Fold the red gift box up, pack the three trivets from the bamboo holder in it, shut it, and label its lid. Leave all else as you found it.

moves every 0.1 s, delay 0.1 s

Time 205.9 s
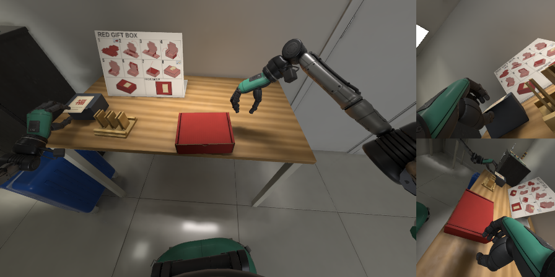C551 R535588358503600491402505520036t515521624i521572625m504573625r488573622l473575609e595556289 L360602365499543590501590457024t515472625i521434626m504433625r487434621l472432609e385569242

L500500507t500499500i500501500m500502500
hold
Lt500502500
Lt500495500i500506500m500505500r500505500l500505500
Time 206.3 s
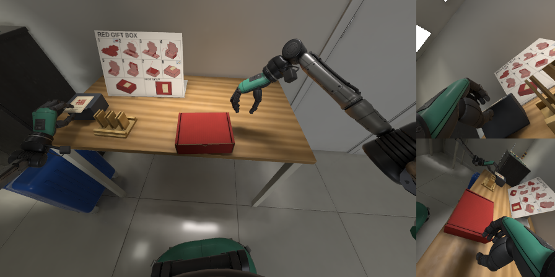C551 R535588358503600491402505520036t515521624i521572625m504573625r488573622l473575609e595556289 L360602368499542591501591458020t515470625i521435626m504435625r488435621l472432609e386569244

Lt500495500
Lt500495500i500507500m500505500r500505500l500505500
Lt500495500i500506500m500505500r500505500l500505500
Lt500495500i500506500m500505500r500505500l500505500
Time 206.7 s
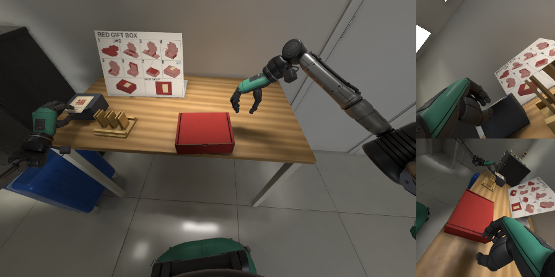C551 R535588358503600491402505520036t515521624i521572625m504573625r488573622l473575609e595556289 L360602368499542591501591458010t515466625i521441626m504440625r488439621l472437609e386569244

Lt500495500i500507500m500505500r500505500l500505500
Lt500495500m500505500r500505500l500505500
Lt500499499i500503499m500500499r500506500l500507500
Lt500493497i500505498m500500499r500506500l500506500
